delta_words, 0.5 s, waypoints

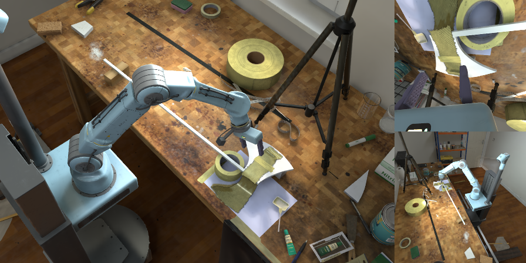R 209 1307 865, 26 94 -23, -70 34 63, 67. Base. Camera 2299, 2 82 58, 100 -3 0

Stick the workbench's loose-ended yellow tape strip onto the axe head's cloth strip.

R left 21 up 36 near 5 tipaway 4 tipleft 4 open 5 B500499500
